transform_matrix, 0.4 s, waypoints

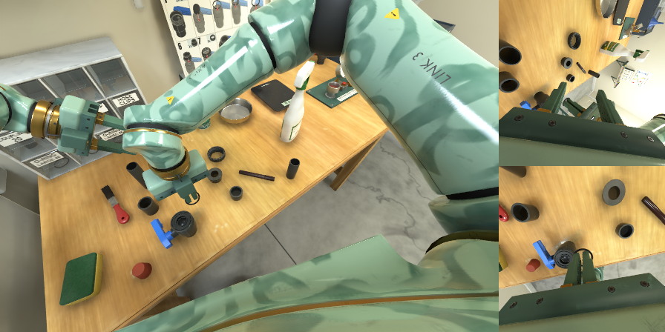R 362 57 129, -1 0 -100, 28 -96 -1, 5. L 490 147 222, -1 -79 -62, 4 -62 79, 56. Base. Head -17 54. Camera 129 -21 532, 56 -17 -81, -30 -96 0
right matrix: 0.959 0.283 -0.009 0.362 0.283 -0.959 0.003 0.057 -0.008 -0.005 -1.000 0.129; gripper: 0.005
left matrix: 0.999 0.038 -0.006 0.490 0.018 -0.618 -0.786 0.147 -0.033 0.786 -0.618 0.222; gripper: 0.056
base: 0.000 0.000 0.000
head: -0.301 0.949

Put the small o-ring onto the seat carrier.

right matrix: 0.959 0.283 -0.012 0.323 0.284 -0.959 0.007 0.099 -0.009 -0.010 -1.000 0.103; gripper: 0.008
left matrix: 0.999 0.038 -0.005 0.490 0.020 -0.618 -0.786 0.147 -0.033 0.785 -0.618 0.222
